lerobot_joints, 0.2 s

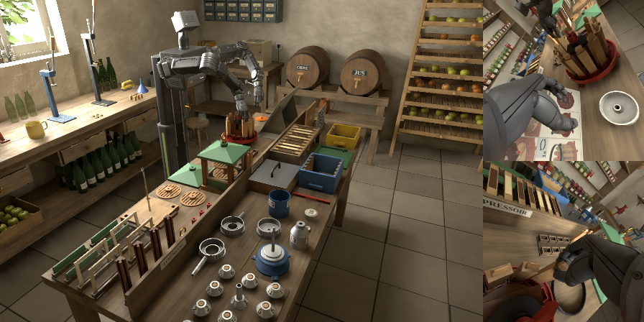R joints 104 8 -128 103 70 -80 144, 491 -53 183, 1 0 -100, 73 -69 1, 11, tips 13 26 104, 20 49 105, 6 49 105, -8 35 48, -18 35 43. L joints 99 73 -125 116 100 -31 -30, 431 245 179, 0 0 -100, -48 88 0, 47, tips 12 -9 105, 20 -68 105, 5 -69 106, -8 -34 56, -18 -33 50. Torso joints 840. Base. Camera 1334 -1715 907, -41 78 -47, 89 46 -2
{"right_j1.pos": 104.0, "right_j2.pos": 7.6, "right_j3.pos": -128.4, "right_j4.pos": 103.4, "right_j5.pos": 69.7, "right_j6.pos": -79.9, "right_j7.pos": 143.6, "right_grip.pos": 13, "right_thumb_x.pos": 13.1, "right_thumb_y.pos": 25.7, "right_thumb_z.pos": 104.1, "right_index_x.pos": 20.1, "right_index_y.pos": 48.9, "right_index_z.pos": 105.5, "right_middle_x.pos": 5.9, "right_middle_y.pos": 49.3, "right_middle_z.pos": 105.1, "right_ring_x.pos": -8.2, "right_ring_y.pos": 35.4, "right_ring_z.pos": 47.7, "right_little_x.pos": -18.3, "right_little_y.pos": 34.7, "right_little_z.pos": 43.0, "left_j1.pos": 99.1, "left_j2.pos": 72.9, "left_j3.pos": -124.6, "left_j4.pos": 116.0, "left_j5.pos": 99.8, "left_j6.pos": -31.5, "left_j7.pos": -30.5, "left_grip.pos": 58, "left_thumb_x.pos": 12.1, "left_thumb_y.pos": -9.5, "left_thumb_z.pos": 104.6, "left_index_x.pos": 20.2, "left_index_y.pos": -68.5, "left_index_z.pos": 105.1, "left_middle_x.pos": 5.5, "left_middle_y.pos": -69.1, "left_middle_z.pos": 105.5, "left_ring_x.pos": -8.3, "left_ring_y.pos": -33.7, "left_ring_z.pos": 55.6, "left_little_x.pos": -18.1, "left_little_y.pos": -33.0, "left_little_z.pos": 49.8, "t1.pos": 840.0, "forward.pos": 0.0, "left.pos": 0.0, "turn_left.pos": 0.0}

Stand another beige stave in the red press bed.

{"right_j1.pos": 104.8, "right_j2.pos": 6.4, "right_j3.pos": -128.9, "right_j4.pos": 103.1, "right_j5.pos": 71.9, "right_j6.pos": -79.5, "right_j7.pos": 144.7, "right_grip.pos": 0, "right_thumb_x.pos": 14.7, "right_thumb_y.pos": 46.1, "right_thumb_z.pos": 96.5, "right_index_x.pos": 18.0, "right_index_y.pos": 38.4, "right_index_z.pos": 101.5, "right_middle_x.pos": 4.5, "right_middle_y.pos": 41.2, "right_middle_z.pos": 101.7, "right_ring_x.pos": -8.4, "right_ring_y.pos": 34.7, "right_ring_z.pos": 48.3, "right_little_x.pos": -18.0, "right_little_y.pos": 34.8, "right_little_z.pos": 43.0, "left_j1.pos": 99.2, "left_j2.pos": 72.9, "left_j3.pos": -124.6, "left_j4.pos": 116.1, "left_j5.pos": 99.8, "left_j6.pos": -31.5, "left_j7.pos": -30.4, "left_grip.pos": 59, "left_thumb_x.pos": 12.1, "left_thumb_y.pos": -9.6, "left_thumb_z.pos": 104.6, "left_index_x.pos": 20.2, "left_index_y.pos": -68.6, "left_index_z.pos": 105.1, "left_middle_x.pos": 5.4, "left_middle_y.pos": -69.1, "left_middle_z.pos": 105.5, "left_ring_x.pos": -8.3, "left_ring_y.pos": -33.7, "left_ring_z.pos": 55.7, "left_little_x.pos": -17.9, "left_little_y.pos": -33.1, "left_little_z.pos": 49.8, "t1.pos": 839.6, "forward.pos": -0.1, "left.pos": -0.1, "turn_left.pos": 0.0}
